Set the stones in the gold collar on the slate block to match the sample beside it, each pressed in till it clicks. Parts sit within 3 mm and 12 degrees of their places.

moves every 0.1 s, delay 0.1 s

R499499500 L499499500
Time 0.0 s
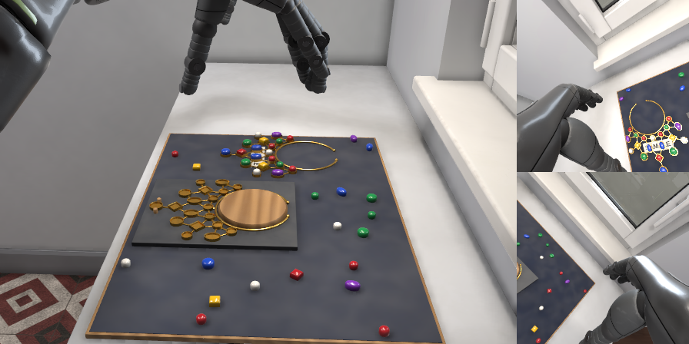C529 R499546376500600500597500523096t515488623i521606624m504606625r487607622l472604602e454534303 L501557486500600500403500477096t515512623i521394624m504394625r487393622l472396602e424547525

B500503494
B501511480
B503520462
B505528447
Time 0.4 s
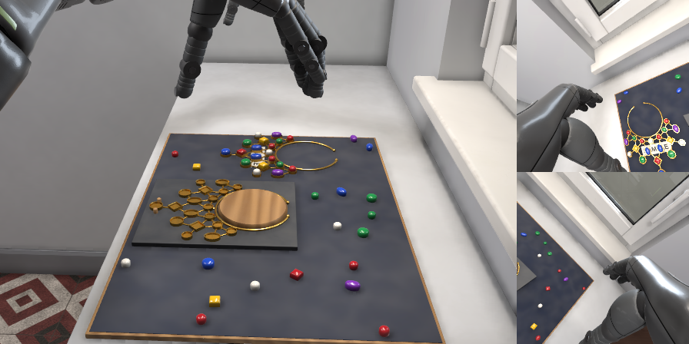C529 R498546373499600500598500519096t515488623i521606624m504606625r487607622l472604602e451534303 L504557483500600500402500480096t515512623i521394624m504394625r487393622l472396602e426547525

B506532439
B506533438
B504529446
B503521460
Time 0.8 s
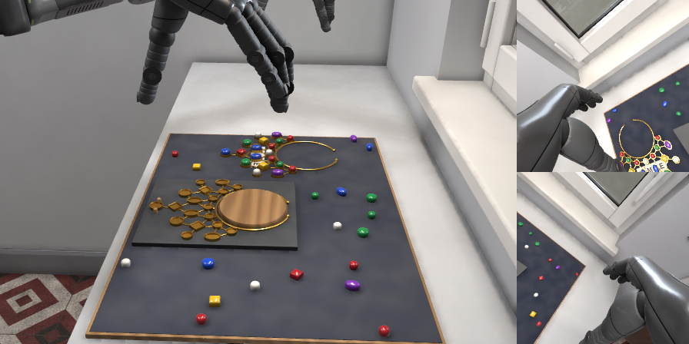C529 R490546366500600500600500502096t515488623i521606624m504606625r487607622l472604602e433534303 L515557473500600500400500498096t515512623i521394624m504394625r487393622l472396602e445547527

B502511479
hold
hold
hold
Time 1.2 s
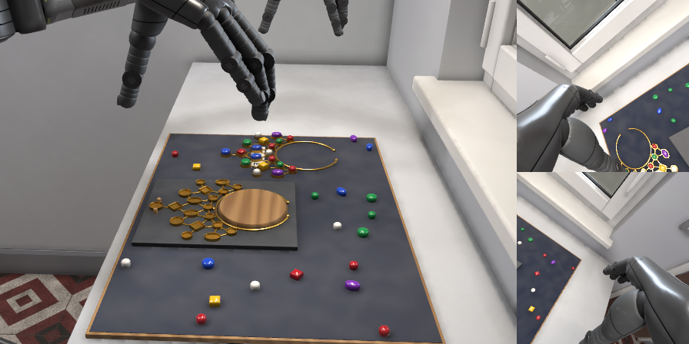C529 R487546363500600500600500497096t515488623i521606624m504606625r487607622l472604602e424534305 L518557469500600500400500503096t515512623i521394624m504394625r487393622l472396602e453547526

hold
hold
hold
hold
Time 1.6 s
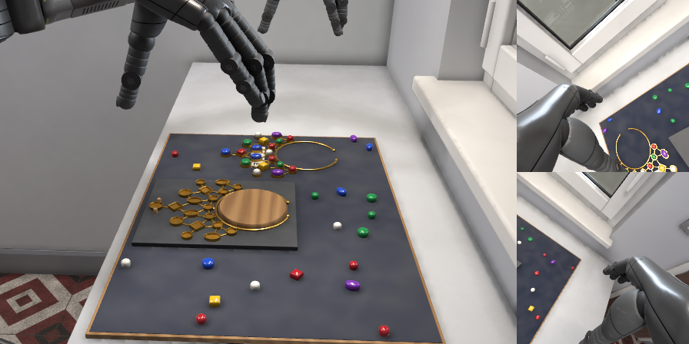C529 R487546363500600500600500497096t515488623i521606624m504606625r487607622l472604602e424534304 L517557469500600500400500503096t515512623i521394624m504394625r487393622l472396602e453547526

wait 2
Ri499500500m500490500r500497501
Ri497500500m500466493r500476499l501488505
Ri495500500m501445471r501442481l504457504
Ri495500500m502452457r502441455l507438480
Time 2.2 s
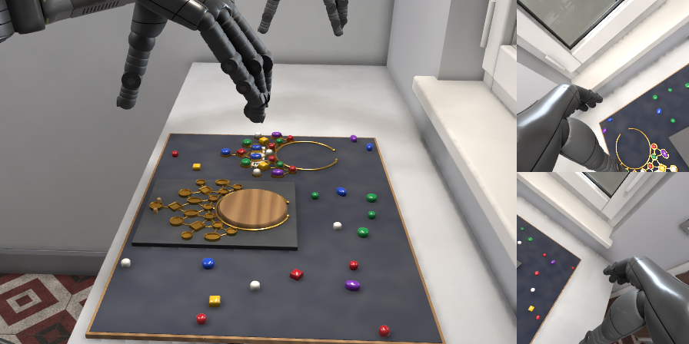C529 R487546363500600500600500497095t515488623i520606624m504592624r487599623l472601604e424534305 L517557469500600500400500503096t515512623i521394624m504394625r487393622l472396602e453547526

Rm501475462r502464451l505451456
Rr501490469l503479458
Rm501498493l500499477
Rm501499495r501500498l501501495
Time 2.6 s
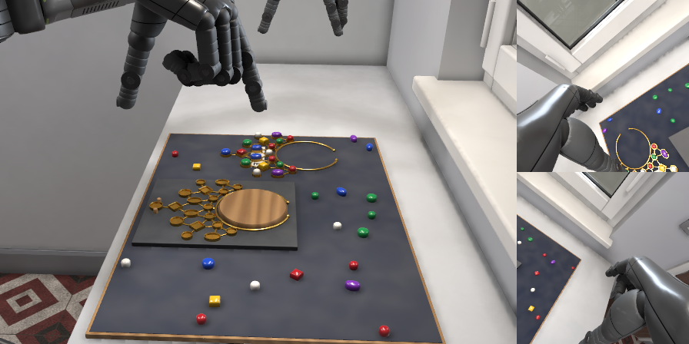C529 R487546363500600500600500497072t515488623i515605624m506544579r489540573l478537568e424534305 L517557469500600500400500503096t515512623i521394624m504394625r487393622l472396602e453547526

Rr501500498l501500498
Rl501500498
Rr500500498
Rr500500498
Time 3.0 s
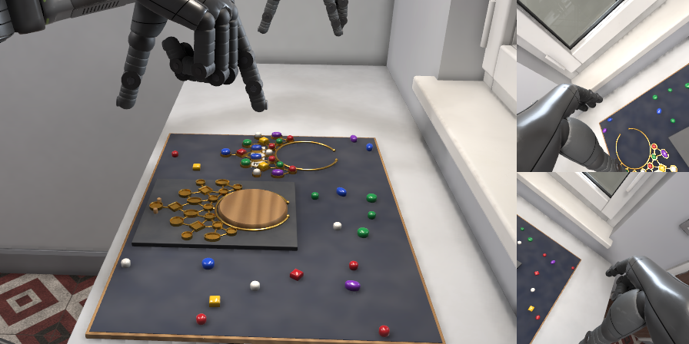C529 R487546363500600500600500497071t515488623i515605624m507543574r490540569l479539560e424534305 L517557469500600500400500503096t515512623i521394624m504394625r487393622l472396602e453547526

Rr500500498 Li499500500m500507500r500502500
Li497500500m500533494r500520501l501508504
Li495500500m501555473r501551487l503537506
Rr500501499 Lm502550457r502562457l507561486
Li497500500m502527461r502541448l506552460
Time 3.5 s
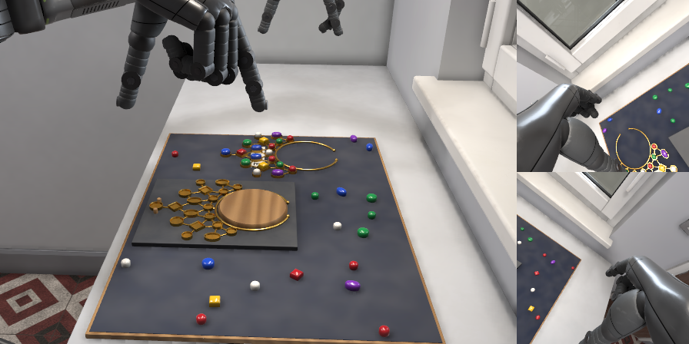C529 R487546363500600500600500497071t515488623i515605624m507543574r490539567l479539560e424534305 L517557469500600500400500503085t515512623i518395624m504430617r488419621l473410608e453547526

Ll504525456
Lm500502493
Lm500500495l501500492
Lr500500498l501500498
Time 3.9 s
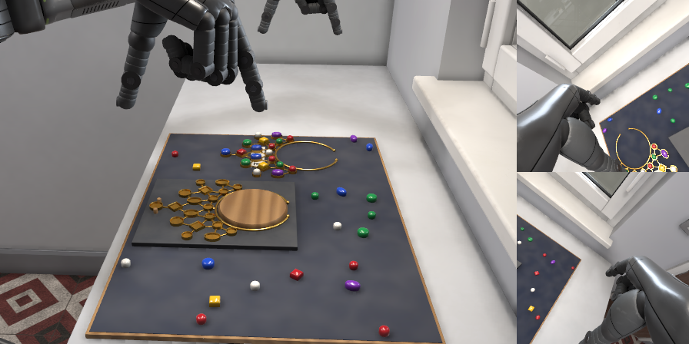C529 R487546363500600500600500497071t515488623i515605624m507543574r490540566l479539560e424534305 L517557469500600500400500503071t515512623i515395624m506457578r490460570l478461565e453547526

Lr500500498l500500498
Lr500500498l500500498
Lr500500498l500500498
Ll500500498
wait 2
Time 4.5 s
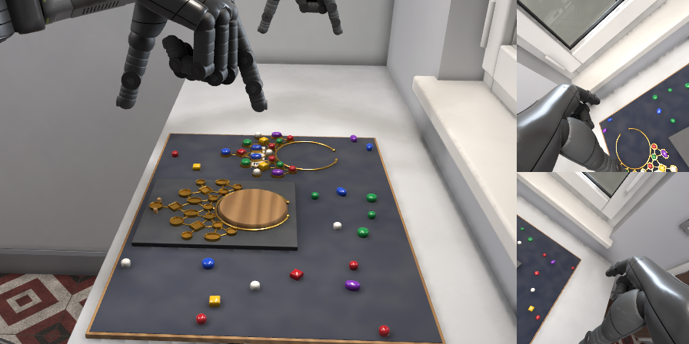C529 R487546363500600500600500497071t515488623i515605624m507543574r490540566l479539560e424534305 L517557469500600500400500503072t515512623i515395624m506456575r490460566l478461560e453547526

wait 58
R499500502501500500500
R499502506504500501500
R499504511507500502500
R498506517510500503500
R498508522513500504500
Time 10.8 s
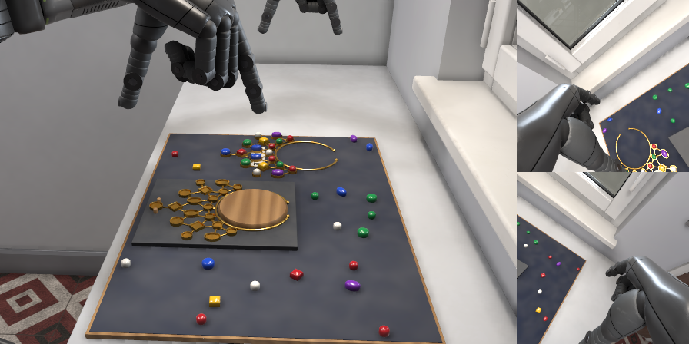C529 R487547366498600506600503497071t515488623i515605624m507543574r490540566l479539560e425534305 L517557469500600500400500503072t515512623i515395624m506456575r490460566l478461560e453547526

R497509526517500506500
R495510530521501508500e507516501
R494509534524502510500e508518501
R492508538528503513500e508521501
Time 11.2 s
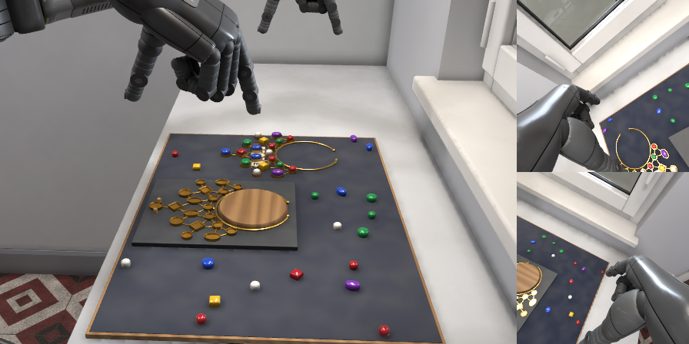C529 R485551377489595529599512498071t515488623i515605624m507543574r490540566l479539560e427538305 L517557469500600500400500503072t515512623i515395624m506456575r490460566l478461560e453547526

R490505540531504516500e508524501
R489501541533505519500e507525501
R488497541535506522500e507527502
R488491538537508526500e505528502
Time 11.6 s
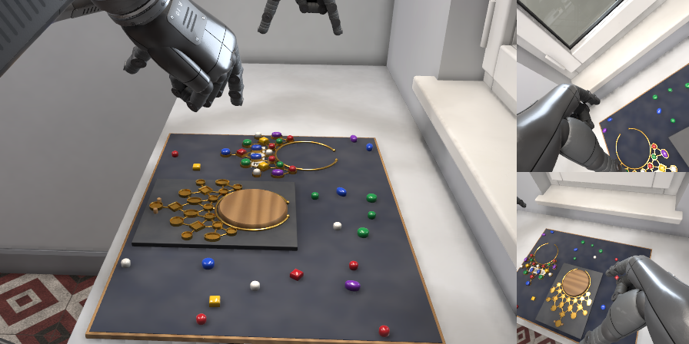C529 R481552394473571564594534502071t515488623i515605624m507543574r490540566l479539560e430547305 L518557469500600500400500503072t515512623i515395624m506456575r490460566l478461560e453547526

R489487535539509531500e504532502
R492481529540510535500e502534502
R496477522541510540500e500537502
R501474513542511544500e497538502
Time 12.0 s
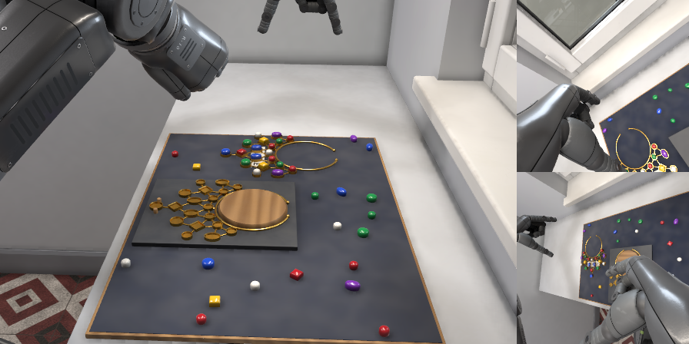C529 R477545408464516592573567517071t515488623i515605624m507543574r490540566l479539560e431558306 L517557469500600500400500503072t515512623i515395624m506456575r490460566l478461560e453547526

R508472503543510548500e494539502
R515469494545510554500e491539502
R521465488545508559500e492530502
R524463486545505563500e494519502
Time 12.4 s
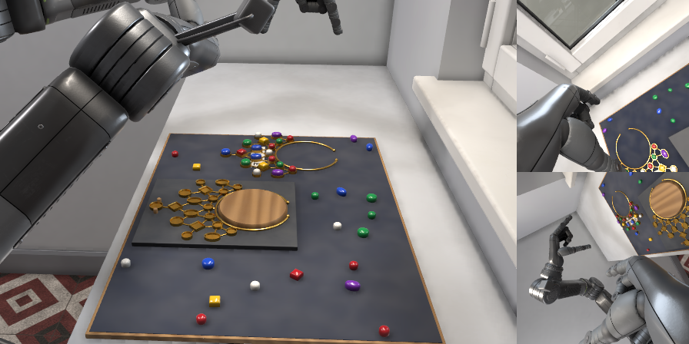C529 R482531408491446584525580554071t515488623i515605624m507543574r490540566l479539560e429572307 L517557469500600500400500503072t515512623i515395624m506456575r490460566l478461560e453547526

R527466484544501565500e496511501
R531475482544499566500e497507501
R534488480544496568500
R535503480544495569500
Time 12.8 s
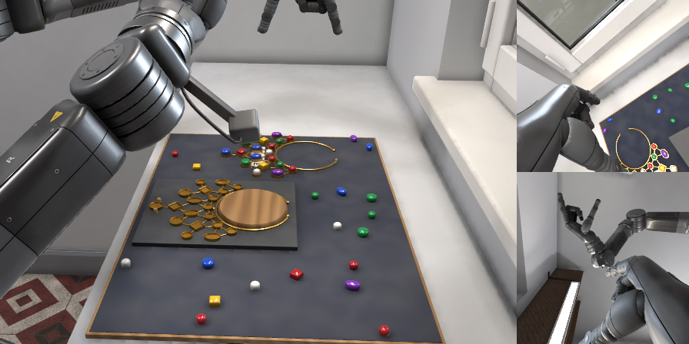C529 R496519400553428544471533590071t515488623i515605624m507543574r490540566l479539560e427577307 L517557469500600500400500503072t515512623i515395624m506456575r490460566l478461560e453547526

R534517482544494569500
R530530485543493569500
R525542490543494568500
R517551494542495567500e498507501
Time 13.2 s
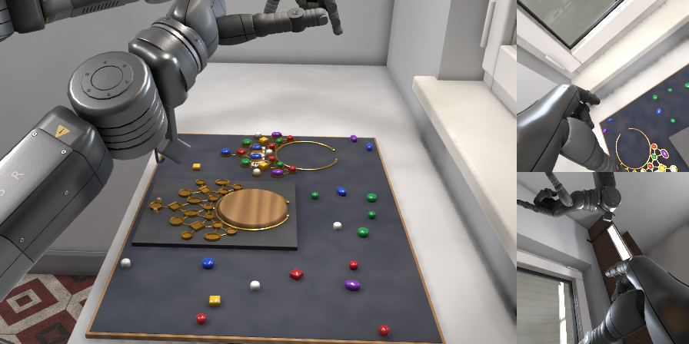C529 R511529393596484524471450581071t515488623i515605624m507543574r490540566l479539560e426579307 L518557469500600500400500503072t515512623i515395624m506456575r490460566l478461560e453546526

R510557500540498565500e500505501
R505559505533502560500e503500502
R502557510522506552500e509495505
R499553511511509544500e514490506
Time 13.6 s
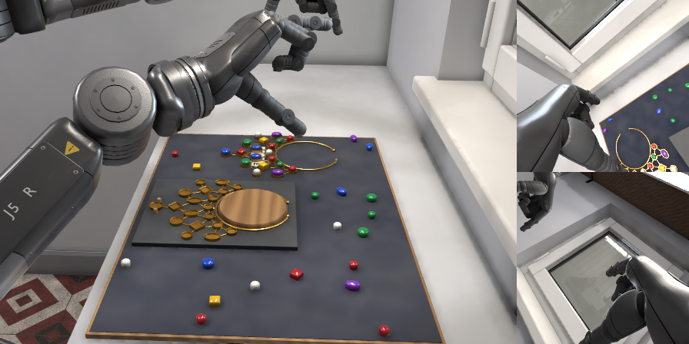C529 R515553393580549534531417547071t515488623i515605624m507543574r490540566l479539560e426581307 L518557469500600500400500503072t515512623i515395624m506456575r490460566l478461560e453547526

R496551509504511539500e516487507
R492547505501513535500e516486507
R489544502499514532500e515486507
R486540498497514528500e514487507
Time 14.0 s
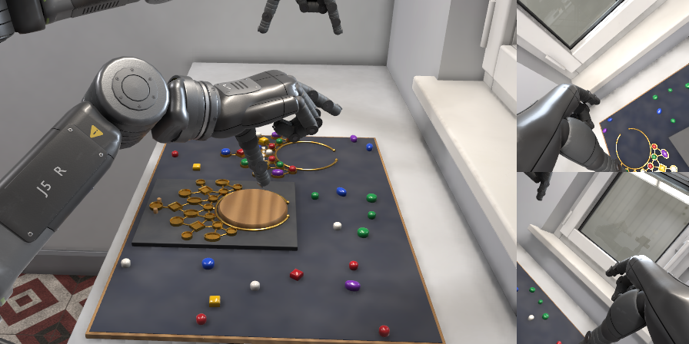C529 R512575396550582528575442533071t515488623i515605624m507543574r490540566l479539560e431577310 L518557469500600500400500503072t515512623i515395624m506456575r490460566l478461560e453546526

R484536496496514525500e512487506
R483532493495514523500e511487506
R483527491495514520500e510488506
R483523490494513518500e510489506
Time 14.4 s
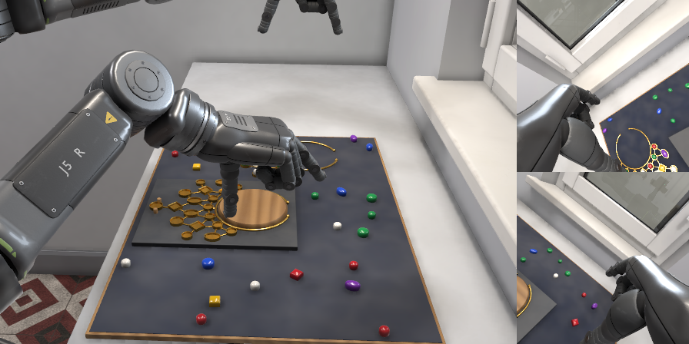C529 R506589394525595517594472520071t515488623i515605624m507543574r490540566l479539560e435572312 L517557469500600500400500503072t515512623i515395624m506456575r490460566l478461560e453547526

R484518490494512515500e509490506
R485514490494511512500e507491505
R487511490494510510500e506492505
R488509491494508508500e505494504
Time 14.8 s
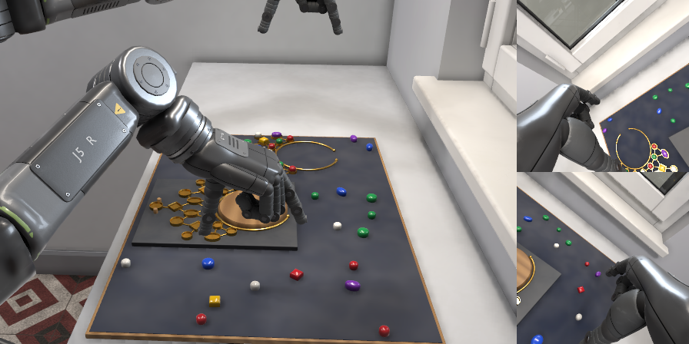C529 R499597389508599506600492505071t515488623i515605624m507543574r490540566l479539560e438568313 L518557469500600500400500503072t515512623i515395624m506456575r490460566l478461560e453547526

R491505493496506506500e504495503
R493503495497504505500e503496502
R496502497498503503500
R498500499
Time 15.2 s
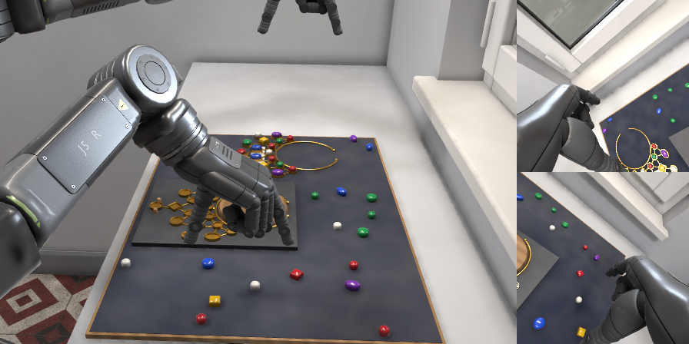C529 R496600386500600501600500498071t515488623i515605624m507543574r490540566l479539560e439566314 L518557469500600500400500503072t515512623i515395624m506456575r490460566l478461560e453547526

hold
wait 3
R498498500
hold
hold
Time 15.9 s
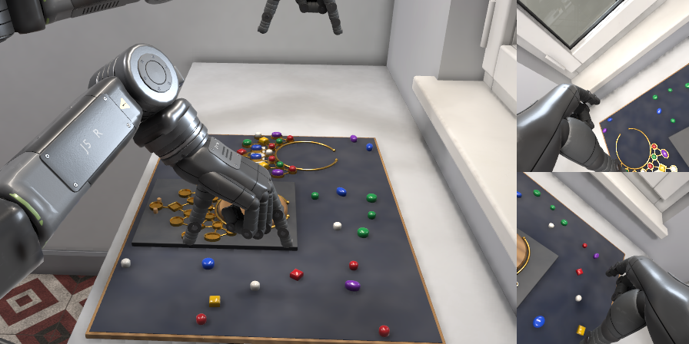C529 R496600386500600500600500497071t515488623i515605624m507543574r490540566l479539560e440566315 L518557469500600500400500503072t515512623i515395624m506456575r490460566l478461560e453547526

R499498500
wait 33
Ri500498501 L500500501i500504501
R498501499t500506502i500488502 L503506504500499500500t500494501i500510501
R497504498500499500500t500511501i500483499 L507513509500498500500t500489501i500515500
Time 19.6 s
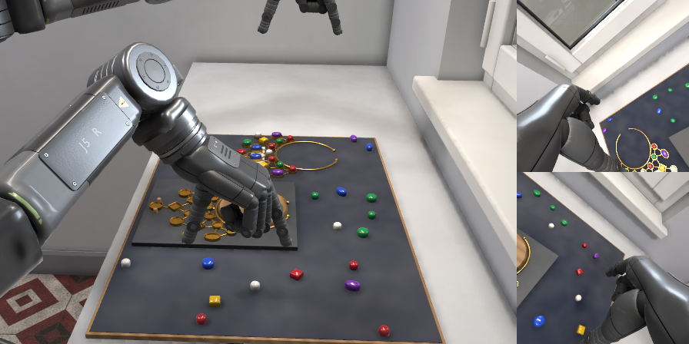C529 R495599386500600500600500497071t515488623i515605624m507543574r490540566l479539560e440566315 L518557469500600500400500503071t515512623i515396624m506456575r490460566l478461560e453547526

R496506498t500511501i500486497 L512520513500497500500t500488501i500514495
R496507498500499500500t500510499i500490489 L514523516500496500500t500490499i500513487
R496508497500499500500t500509495i501490484 L515526517500496500500t500490493i501512484
R496508496500499500500t500511489i501490487 L515526516500496500500t500487485i501510488
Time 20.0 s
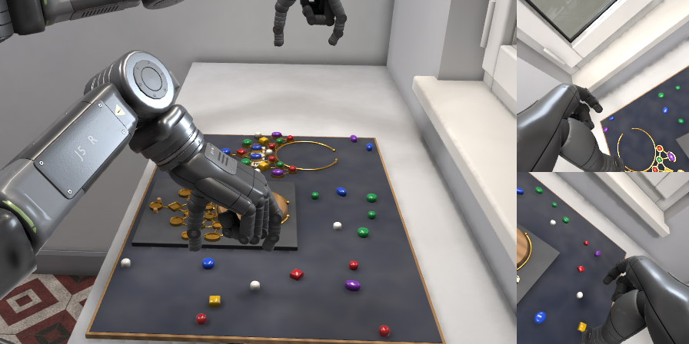C529 R494602385500600500600500498049t515500624i515585621m507543574r490540566l479539560e439567314 L522564473499600500400499499048t515499624i515416619m506456575r490460566l478461560e452550528

R496508497500498500500t500512484i501490494 L515526516500497499500t500489484i501510495
R495508497t500510487i501490499 L515526515500497499500t501490489i501509499
R495508498t501511493i502488500 L514526516500496499500t501489495i501511500
R496508497500499500500t501509497i501494499 L514527515500496500500t501490498i500505500
